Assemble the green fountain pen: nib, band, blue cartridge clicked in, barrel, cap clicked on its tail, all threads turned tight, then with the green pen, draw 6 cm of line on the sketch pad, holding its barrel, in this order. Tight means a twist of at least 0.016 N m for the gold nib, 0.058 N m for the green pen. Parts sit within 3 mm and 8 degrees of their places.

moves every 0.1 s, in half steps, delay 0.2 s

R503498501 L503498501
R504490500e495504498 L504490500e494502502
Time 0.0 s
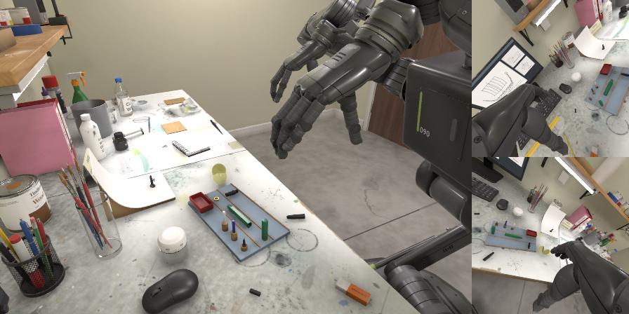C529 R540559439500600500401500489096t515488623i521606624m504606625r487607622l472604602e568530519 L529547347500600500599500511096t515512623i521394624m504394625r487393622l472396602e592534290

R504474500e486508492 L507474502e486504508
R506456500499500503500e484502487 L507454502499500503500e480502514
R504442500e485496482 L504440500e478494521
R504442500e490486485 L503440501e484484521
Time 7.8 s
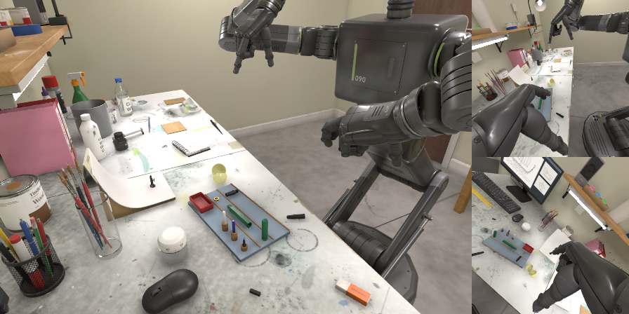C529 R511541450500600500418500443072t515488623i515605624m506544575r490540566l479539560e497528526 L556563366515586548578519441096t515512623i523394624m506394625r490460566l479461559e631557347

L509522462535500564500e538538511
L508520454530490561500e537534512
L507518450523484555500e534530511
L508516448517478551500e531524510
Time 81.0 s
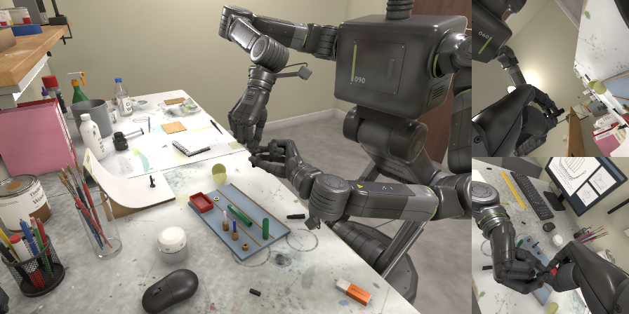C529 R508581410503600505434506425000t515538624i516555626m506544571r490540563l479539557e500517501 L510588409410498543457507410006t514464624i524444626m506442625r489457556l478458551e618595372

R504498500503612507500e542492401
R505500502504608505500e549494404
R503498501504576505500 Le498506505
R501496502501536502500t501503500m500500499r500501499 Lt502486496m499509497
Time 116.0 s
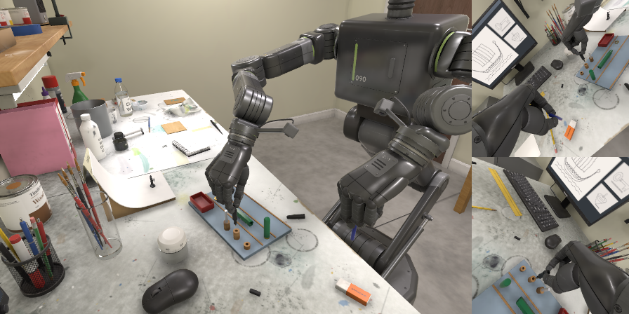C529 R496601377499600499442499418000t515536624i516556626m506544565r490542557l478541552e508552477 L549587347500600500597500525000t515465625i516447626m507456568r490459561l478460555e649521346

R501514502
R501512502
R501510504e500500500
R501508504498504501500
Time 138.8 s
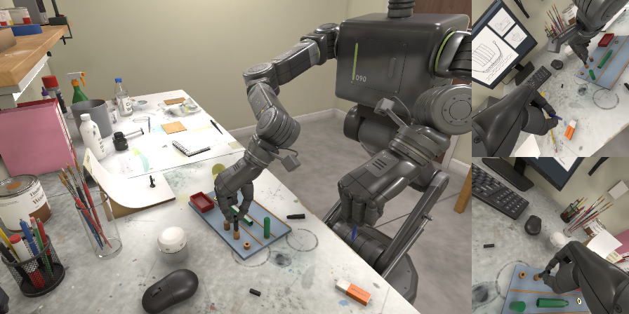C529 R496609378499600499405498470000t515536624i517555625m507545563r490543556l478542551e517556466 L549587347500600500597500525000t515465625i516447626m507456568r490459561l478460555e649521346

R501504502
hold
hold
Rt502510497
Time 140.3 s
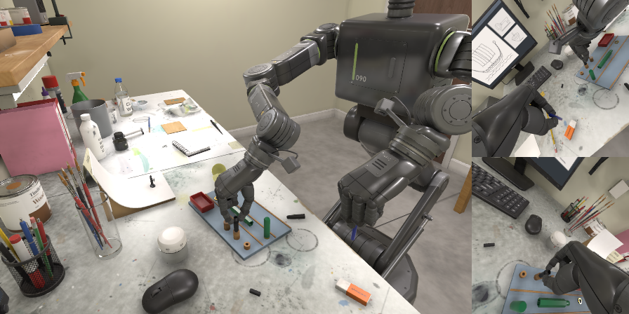C529 R496610378499600499405498470004t515533624i517558626m507545563r490543556l478542551e517556466 L549587347500600500597500525000t515465625i516447626m507456568r490459561l478460555e649521346

Ri499501500l500499504
Rm500501504r499500503
Rm500500502r500500502l500500502
Rm499500502r500500502
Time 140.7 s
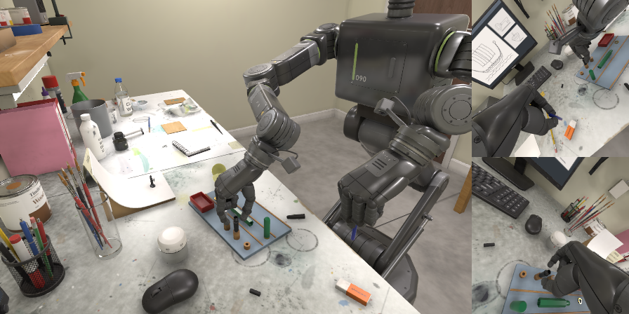C529 R496610378499600499405498470013t515528625i515567625m507543570r490541562l478540556e517556466 L549587347500600500597500525000t515465625i516447626m507456568r490459561l478460555e649521346

hold
Rm500500502r500500502l501500501
R501496502r500499501
R501488502
R501476504l500499501e495484498
R501462504e493476498
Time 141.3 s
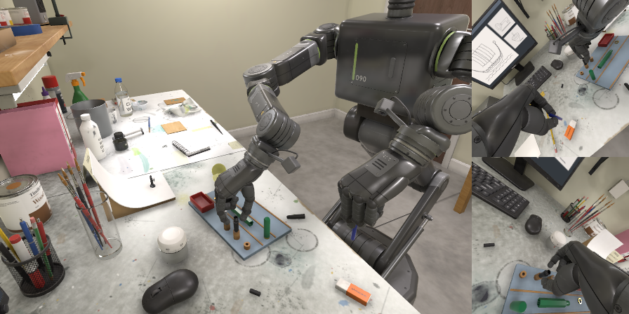C529 R496610378499600499405498470012t515528625i515566625m507543574r490540566l479540559e517556466 L549587347500600500597500525000t515465625i516447626m507456568r490459561l478460555e649521346

R500450504
R499440503
R501440502
R501458502
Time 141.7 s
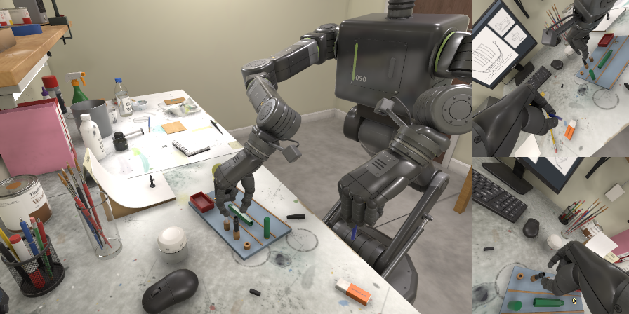C529 R496603378499600499405498470012t515528625i515566625m507543574r490540566l479539559e516553466 L549587347500600500597500525000t515465625i516447626m507456568r490459561l478460555e649521346

hold
hold
hold
hold
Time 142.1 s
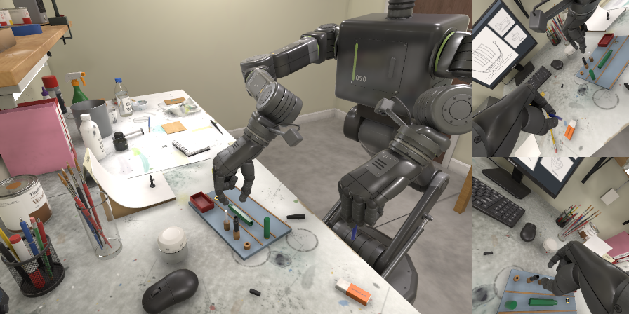C529 R496596378499600499405498470012t515528625i515566625m507543574r490540566l479539560e515549466 L549587347500600500597500525000t515465625i516447626m507456568r490459561l478460555e649521346

hold
Rt500496501i500506502
Rt500484502i499519503
Rt500470500i500531500
Rt500466498i500532497
Rt500474496
hold
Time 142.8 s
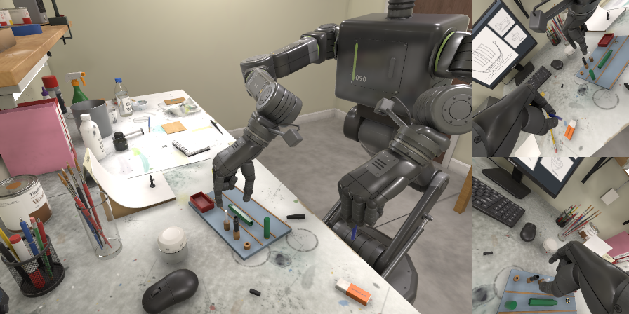C529 R496596378499600499405498470036t515513627i514584628m507543574r490540566l479539560e515549466 L549587347500600500597500525000t515465625i516447626m507456568r490459561l478460555e649521346

hold
hold
hold
hold
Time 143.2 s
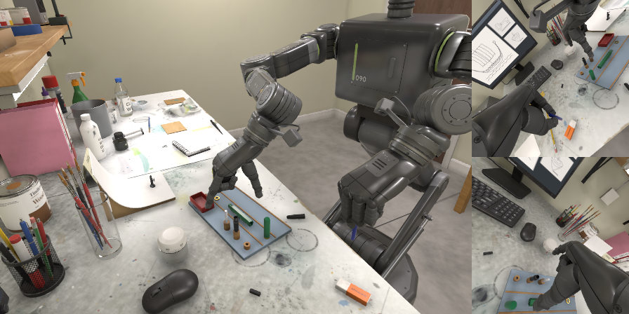C529 R496596378499600499405498470072t515488623i515605624m507543574r490540566l479539560e515549466 L549587347500600500597500525000t515465625i516447626m507456568r490459561l478460555e649521346

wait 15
R493504522500476500500t500511502i500489502
R486512542500454500500t500516501i500484499
R479520557500438500500t500516498i500484496e441514599
R481520558500434500500t500512493i500488490e449510598
R483518556500434500500t500511485i501489484e458508593
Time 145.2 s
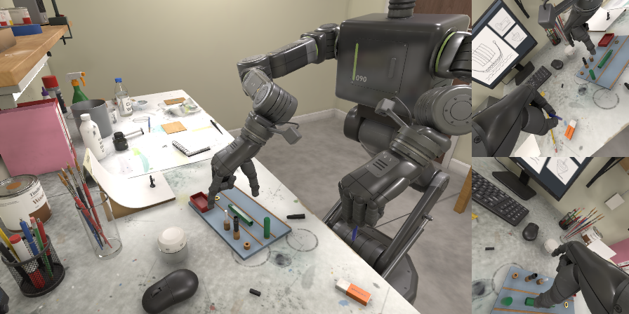C529 R495597381499600499410498457058t515496624i515595625m507543574r490540566l479539560e511551472 L549587347500600500597500525000t515465625i516447626m507456568r490459561l478460555e649521346

R482518554500434500500t501510485i501489487e467510587
R482518554502434499500t501510489i501490493e475508580
R480518555502436499500t502512495i502490498e481506574
R481518556501434497500t501510498e486506565
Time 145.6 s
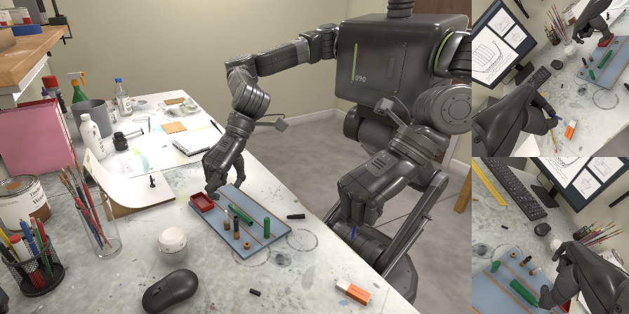C529 R491602391499600499436498423033t515513611i516578609m507543574r490540566l479539560e502552490 L549587347500600500597500525000t515465625i516447626m507456568r490459561l478460555e649521346

R480520555499434498500t501510500i501495500
R480518555500434500500t500502500i499500500
R482520554500434500500t500497499i500498499m500500499r500501499l500501499
R482518554500434500500t500496500i500498500m499500500r500501500l500501500
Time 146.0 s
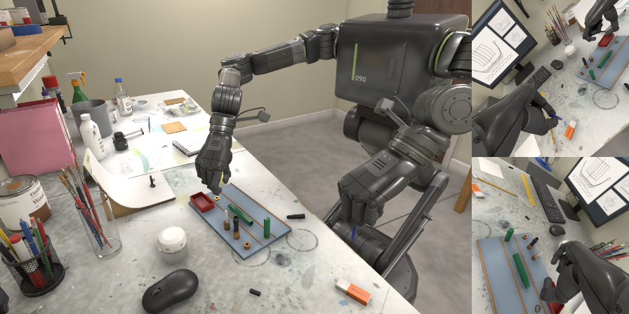C529 R487605401500600499473499404015t517525606i518568607m507543574r490540566l479539560e499554503 L549587347500600500597500525000t515465625i516447626m507456568r490459561l478460555e649521346

R483522551502436499500t500502500
R485526546502442499500m500500501r500500501l500500501
R489530538500454500500t500504500i500499500
R494540524500472500500t500501499i500498499
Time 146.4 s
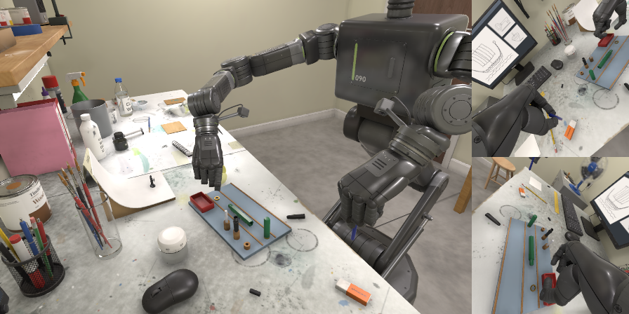C529 R483610411500600500515500401016t517524606i517566607m506543574r490541566l478540559e499557509 L549587347500600500597500525000t515465625i516447626m507456568r490459561l478460555e649521346

R499546513t500502499i501495499m500500498r500500498l501500498
R500532504500496500500t500499500i500500501m500501500r500499500l501500500
Rt500502500i500498500m500500499r500500499l500500499
Rt500501501i499502501m500500501r500500501l500500501
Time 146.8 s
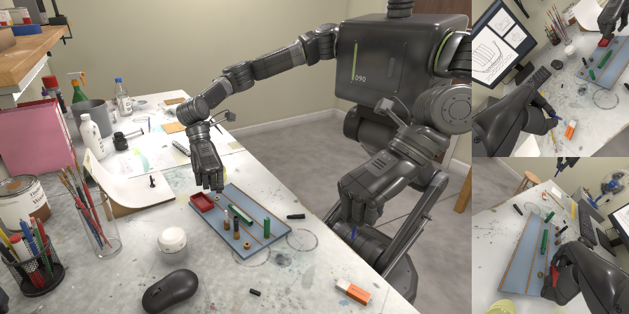C529 R482617416501600500536500407011t517528606i518564607m506543574r490540566l478539559e501562507 L549587347500600500597500525000t515465625i516447626m507456568r490459561l478460555e649521346

Ri500501500
hold
R501498502
hold
hold
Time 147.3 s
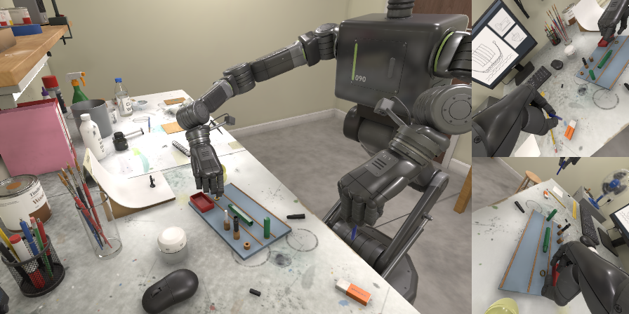C529 R481619416500600500536500407010t517529607i518565608m506543574r490540566l479539560e501563507 L549587347500600500597500525000t515465625i516447626m507456568r490459561l478460555e649521346

R503508501
R503520501
R503528501
R501526502
R501520502
R501514502e500500496
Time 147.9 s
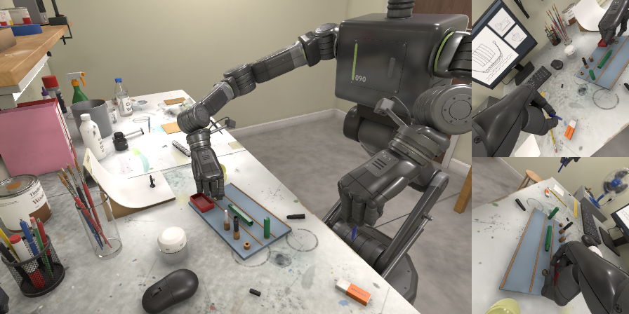C529 R482622416500600500536500407010t517529607i518565608m506543574r490540566l479539560e502564507 L549587347500600500597500525000t515465625i516447626m507456568r490459561l478460555e649521346

R501510502
R501506502
R501504502
hold
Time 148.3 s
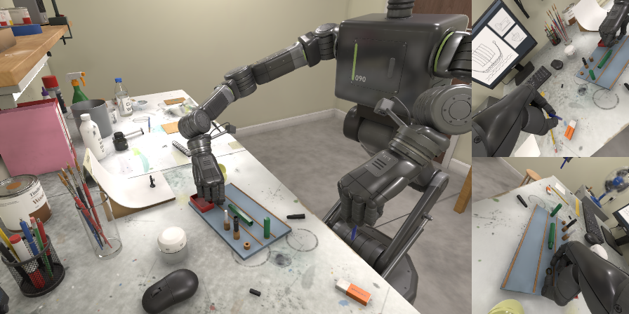C529 R482626416500600500536500407010t517529607i518565608m506543574r490540566l479539560e502565506 L549587347500600500597500525000t515465625i516447626m507456568r490459561l478460555e649521346

Rm500500501
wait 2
Rt500505500i500495500
hold
Ri500495500
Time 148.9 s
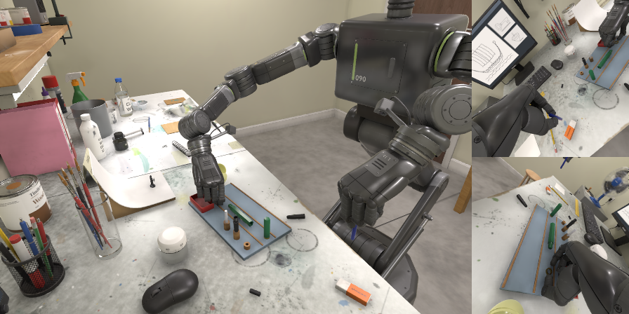C529 R482626416500600499536499407010t517529607i518565608m506543574r490540566l479539560e502565506 L549587347500600500597500525000t515465625i516447626m507456568r490459561l478460555e649521346

Ri501495500
Ri501495500
Rt500499500i500499500
Rt501500498i500498498m500500499r500500499l500500499
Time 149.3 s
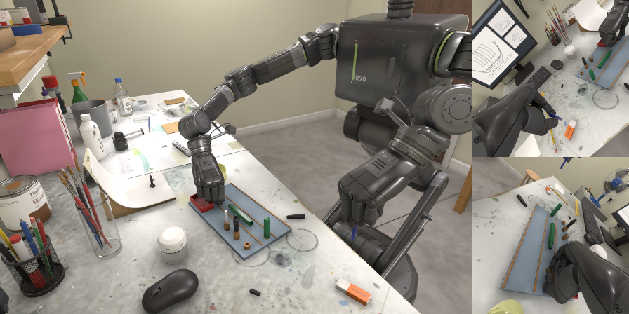C529 R482626416500600499536499407002t517534607i518559608m506543574r490540566l479539560e502565506 L549587347500600500597500525000t515465625i516447626m507456568r490459561l478460555e649521346

Rt501502498i500498498m500500497r500500497l500500497
hold
Rt500503499i500496499m500500497r500500497
Ri501496499m500500497r500500497l501501498
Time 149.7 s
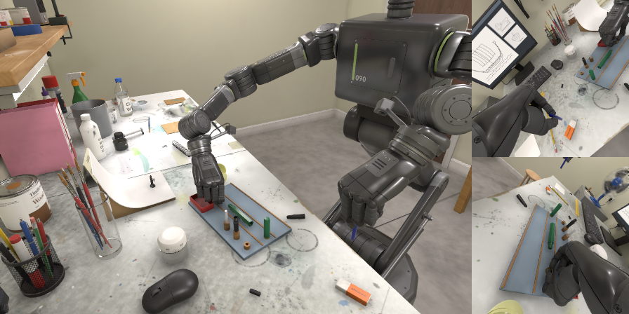C529 R482626416500600499536499407002t518533606i518558607m506543573r490540564l479539558e502565506 L549587347500600500597500525000t515465625i516447626m507456568r490459561l478460555e649521346

Rm500500497l501501498
Rm500500497r500500497l501501498
Rm500500497r500500497l500500498
hold
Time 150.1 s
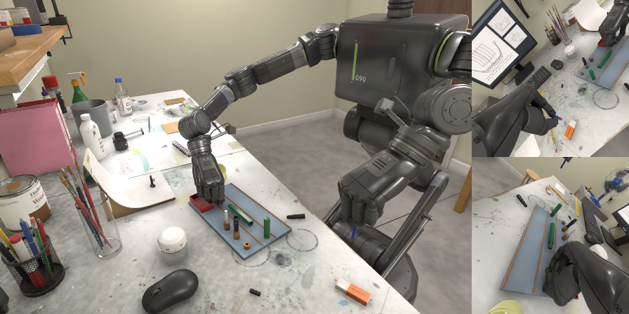C529 R482626416500600500536499407002t518534606i519558608m506543569r490540561l479540555e502565506 L549587347500600500597500525000t515465625i516447626m507456568r490459561l478460555e649521346

Rm500500497r499501498l500500498
R501496504
R501488504
R500480504
R499472503t500502499i500497499m500501500r500501500
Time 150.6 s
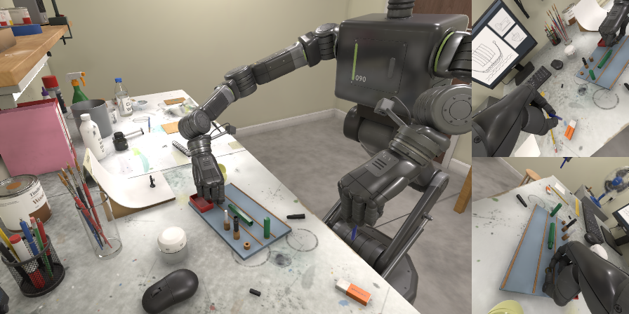C529 R482626416500600500536500407002t518534606i519558608m506543565r490541558l479541553e502565506 L549587347500600500597500525000t515465625i516447626m507456568r490459561l478460555e649521346

R501452502t500501499m500501501r500501501l500500501
R503430501m500500502
R502416499m500500502r500500502l500500502
R503418497m500500502
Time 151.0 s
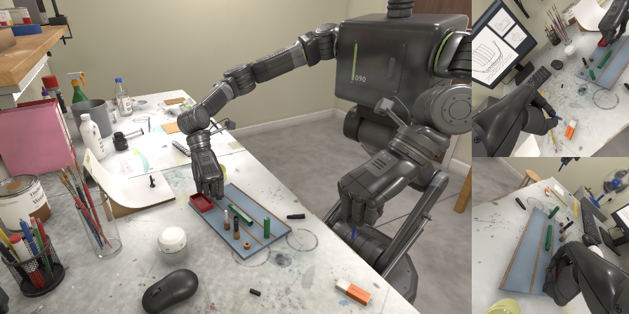C529 R481621416500600500536500407002t517534606i518557608m506544565r490541558l479541553e501563507 L549587347500600500597500525000t515465625i516447626m507456568r490459561l478460555e649521346

R508434482500508500500
R515454466500516500500e496472482
R521476447500524500500
R523490438500528500500
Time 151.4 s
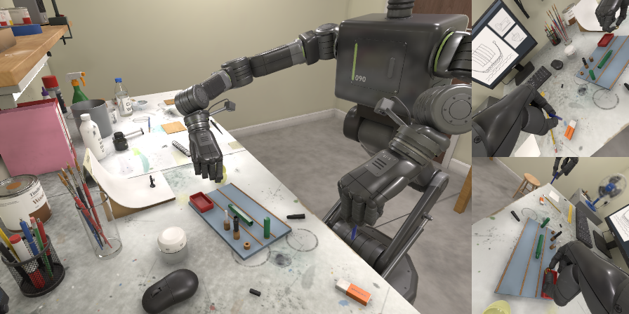C529 R482607415500600500535500406002t517534606i518557608m507544567r490541560l478541554e499557508 L549587347500600500597500525000t515465625i516447626m507456568r490459561l478460555e649521346

R525498431500528500500
R525498431499530503500
R527498430499530503500
R527498430498530501500
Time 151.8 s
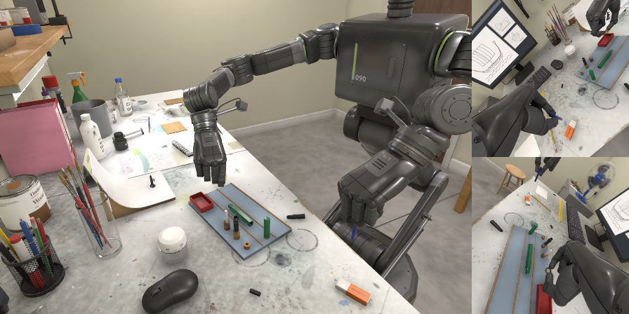C529 R486604403501600500519500402002t517534606i518557608m507544567r490541560l478541554e500554501 L549587347500600500597500525000t515465625i516447626m507456568r490459561l478460555e649521346

R527498430500530500500e517486438
R525498431500530500500e520486435
R525500435499528503500e522488438
R521504443498526501500e524496444
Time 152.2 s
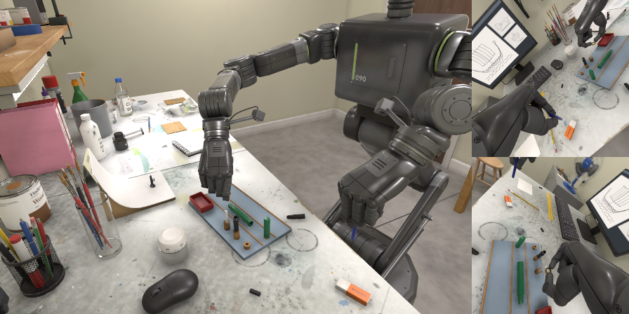C529 R491604389500600500499500400002t517534606i518557608m507544567r490541560l478541554e503553490 L549587347500600500597500525000t515465625i516447626m507456568r490459561l478460555e649521346

R514508465498518501500
R507512485
R502512499
hold
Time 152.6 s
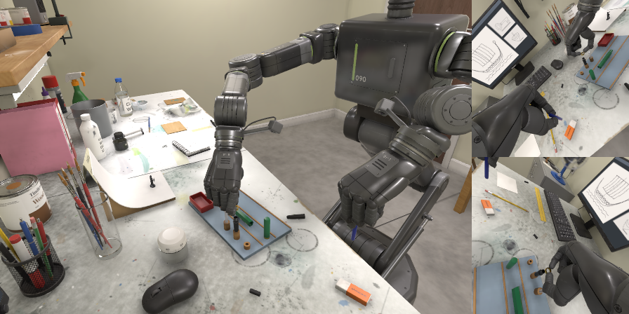C529 R495605378500600500483500401002t517534606i518557608m507544567r490541560l478541554e507551480 L549587347500600500597500525000t515465625i516447626m507456568r490459561l478460555e649521346

hold
hold
hold
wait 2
R497502503
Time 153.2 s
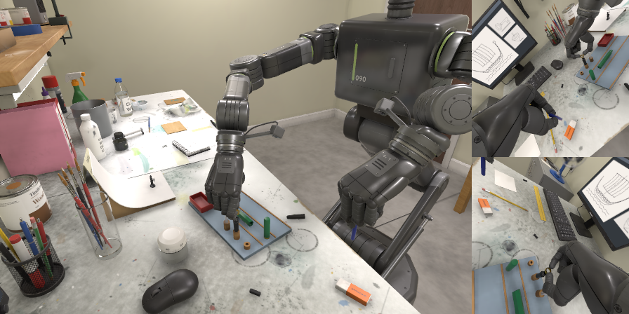C529 R495607378500600500482500402002t517534606i518557608m507544567r490541560l478541554e507552479 L549587347500600500597500525000t515465625i516447626m507456568r490459561l478460555e649521346

R497508503499500498500
R497510503
R499510503
R501506502
R501504504
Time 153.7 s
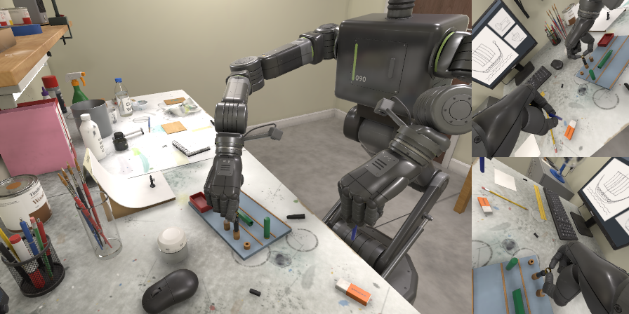C529 R495608378501600500482500402002t517534606i518557608m507544567r490541560l478541554e507553479 L549587347500600500597500525000t515465625i516447626m507456568r490459561l478460555e649521346

R501502504
R501504504
R501504502
R501502502
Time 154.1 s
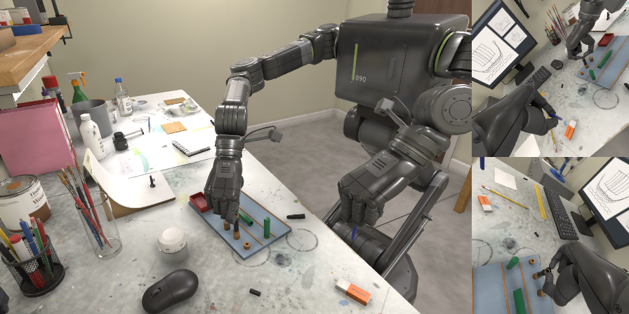C529 R495610378501600500482500402002t517534606i518557608m507544567r490541560l478541554e508554479 L549587347500600500597500525000t515465625i516447626m507456568r490459561l478460555e649521346

hold
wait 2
R501502502
R501504502
R501506502
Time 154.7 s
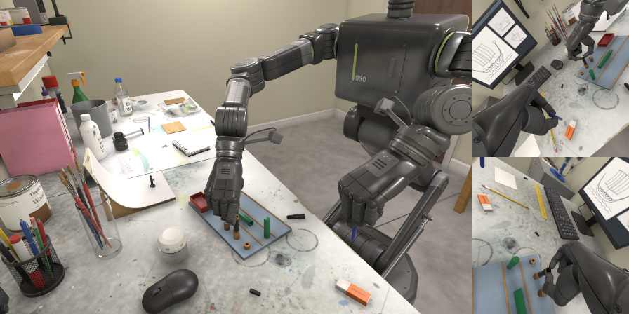C529 R495611378501600500482500402002t517534606i518557608m507544567r490541560l478541554e508554479 L549587347500600500597500525000t515465625i516447626m507456568r490459561l478460555e649521346

hold
R501502504
hold
Rt500501500i500499500
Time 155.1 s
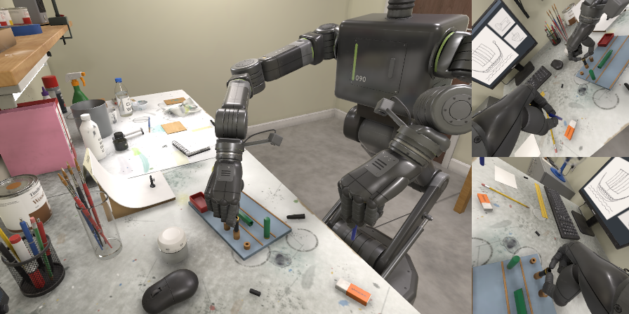C529 R495612378501600500482500402002t517534606i518557608m507544567r490541560l478541554e508555479 L549587347500600500597500525000t515465625i516447626m507456568r490459561l478460555e649521346

Rt500499500i500501500
Rt500498500i500502500
Rt500497500i500503500
Rt500493500i499508500m500500502r500500502l500500502
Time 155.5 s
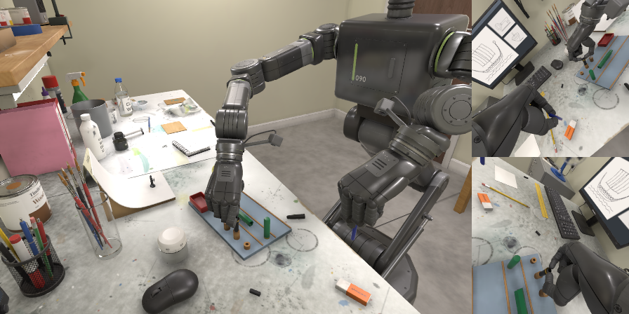C529 R495612378501600500482500402002t517533606i518557608m507544567r490541560l478541554e508555479 L549587347500600500597500525000t515465625i516447626m507456568r490459561l478460555e649521346

Rt500493501i499509499m500499505r500498503l501498503
Rt500496500r500498503
Rm500500504r500499503l501499503
hold
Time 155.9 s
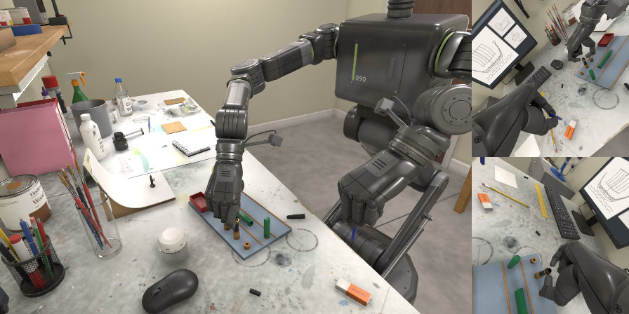C529 R495612378501600500482500402012t517527607i518565608m507544570r490541562l478540556e508555479 L549587347500600500597500525000t515465625i516447626m507456568r490459561l478460555e649521346

Rr500500502
Rm500500501
Rr500500501
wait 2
R501488502
R501476502
R501462502
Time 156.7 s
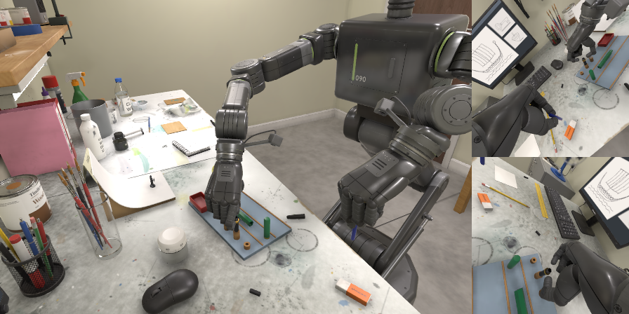C529 R495612378501600500482500402015t517526606i517568607m506543574r490540566l479539559e508555479 L549587347500600500597500525000t515465625i516447626m507456568r490459561l478460555e649521346

R500454504
R499444513
R494440530e481466529
R490446564
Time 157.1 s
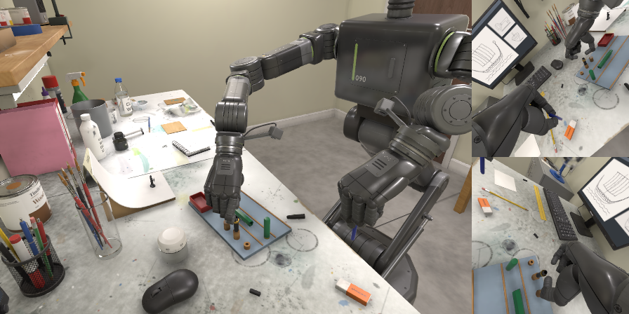C529 R495607378501600499482500402015t517526606i517568607m506543574r490540566l479539559e507552479 L549587347500600500597500525000t515465625i516447626m507456568r490459561l478460555e649521346

R483456596 L496496506
R481466618 L475498518500498500500
R479466621 L451498534500494500500
R479466621e478484613 L430500546500492500500
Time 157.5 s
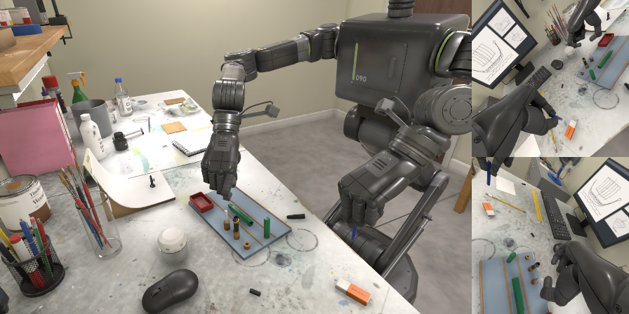C529 R493597388500600499482500402015t517526606i517568607m506543574r490540566l479539559e502547490 L549587347500600500597500525000t515465625i516447626m507456568r490459561l478460555e649521346

R479466621e487482612 L421500551500490500500
R480468623e494480615 L415500553500490500500
R480468623 L415498553498490501500
R479466621 L415498553499490503500
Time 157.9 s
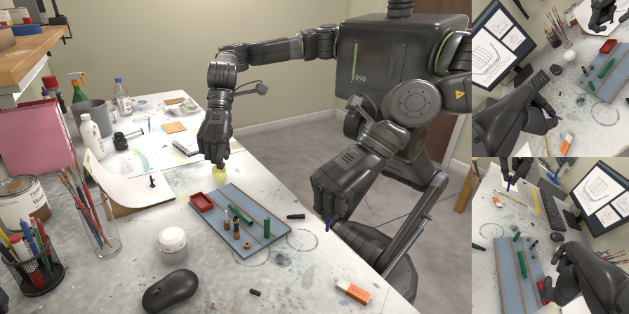C529 R489591410500600499482499402015t517526606i517568607m506543574r490540566l479539559e497545513 L537587354501600501596499530000t515465625i516447626m507456568r490459561l478460555e635518346

R479466621 L418498554499490503500e405490532
R481466620 L417500553501490502500
R481470614 L415500553500492500500
R488478575 L415500553500492500500
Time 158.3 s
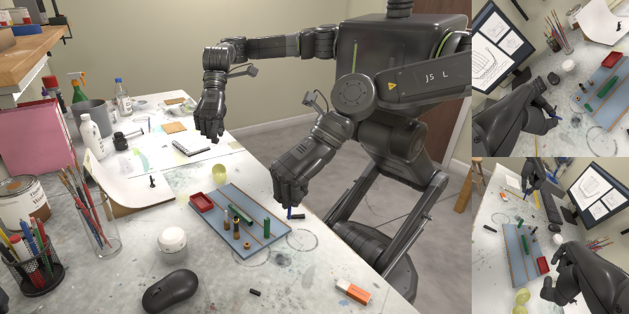C529 R484585433500600499482499402015t517526606i517568607m506543574r490540566l479539559e498542534 L521588363500600500593500536000t515465625i516447626m507456568r490459561l478460555e617517350

R496490534 L419500552501490502500
L433506543501492502500e426506547
R503498497503500501500 L446510531501492502500e443506541
L468516518e461510527
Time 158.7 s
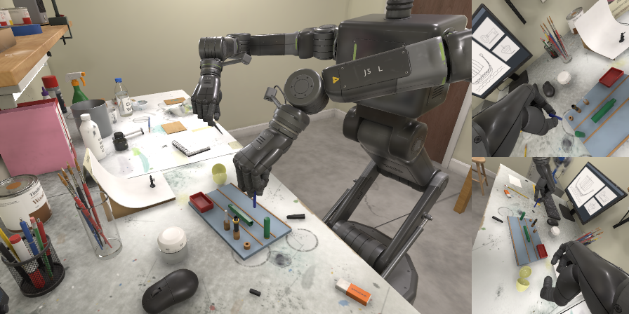C529 R482581449500600499482499402015t517526606i517568607m506543574r490540566l479539559e502541548 L504588374500600501591499541000t515465625i516447626m507456568r490459561l478460555e599518358

L487522511e477518513
L499522503
L502522499
L502512499
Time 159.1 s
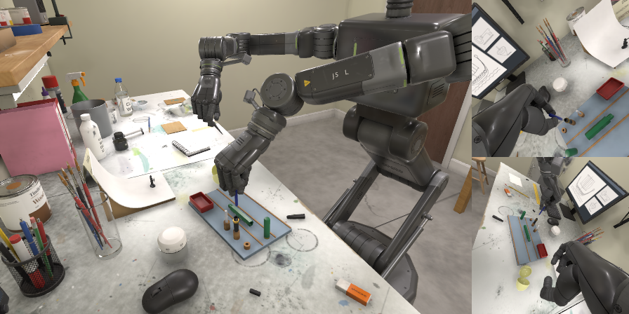C529 R481581448500600500482500402015t517526606i517568607m506543574r490540566l479539559e502540547 L496591378500600501590500544000t515465625i516447626m507456568r490459561l478460555e591519364

L502504499
hold
hold
hold
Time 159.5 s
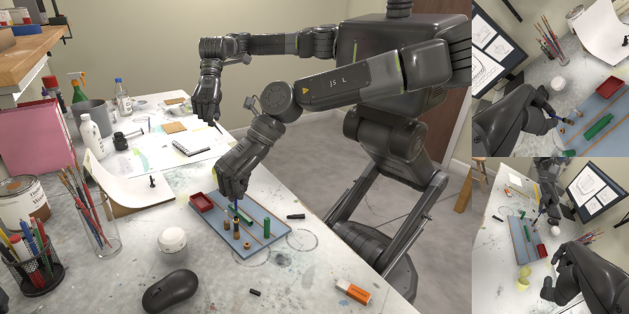C529 R482581448500600500482500402015t517526606i517568607m506543574r490540566l479539559e502540547 L496595378500600501590500544000t515465625i516447626m507456568r490459561l478460555e590521364

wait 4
R503498497 L505498496
hold
hold
R504496499
hold
hold
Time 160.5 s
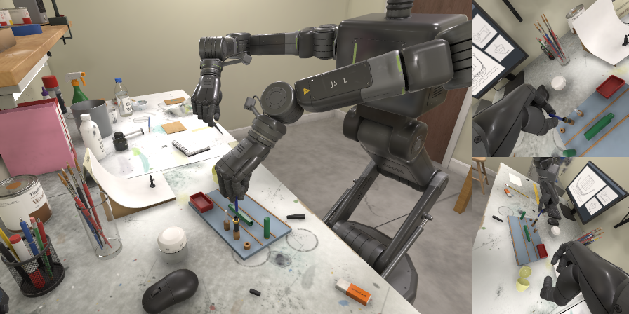C529 R482581448500600500482500402015t517526606i517568607m506543574r490540566l479539559e502541547 L496595378500600501590500544000t515465625i516447626m507456568r490459561l478460555e591521364

L502506499
L499514498499500503500
L499518496
L499512498
L502508499
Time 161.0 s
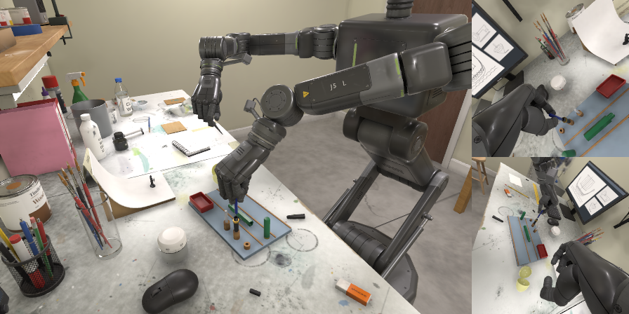C529 R482581448500600500482500402015t517526606i517568607m506543574r490540566l479539559e502540547 L496597378499600500590501544000t515465625i516447626m507456568r490459561l478460555e590522364

L503504501
L504504499
L502504499
L504504499
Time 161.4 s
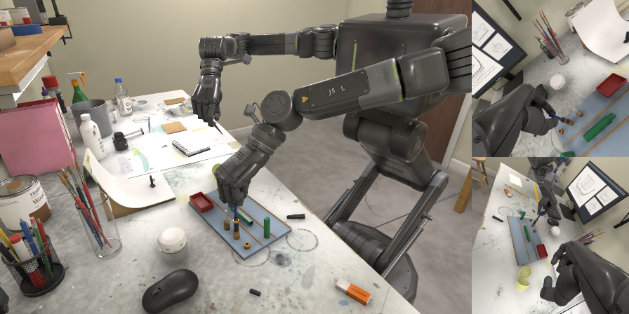C529 R482581448500600500482500402015t517526606i517568607m506543574r490540566l479539559e502540547 L496598378499600500590501544000t515465625i516447626m507456568r490459561l478460555e590524364

L502504499
hold
L502502499
hold
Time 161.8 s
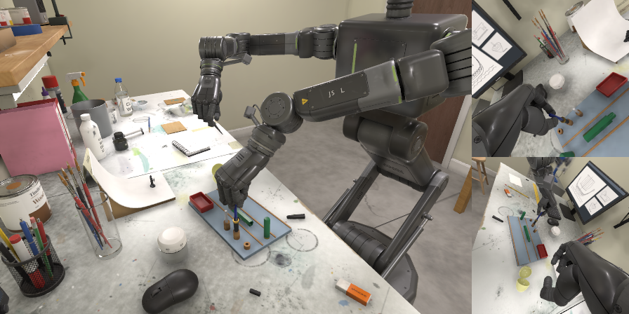C529 R482581448500600500482500402015t517526606i517568607m506543574r490540566l479539559e502540547 L496600377499600500590501544000t515465625i516447626m507456568r490459561l478460555e590524364

hold
hold
L504502500
L504506500
L504508500
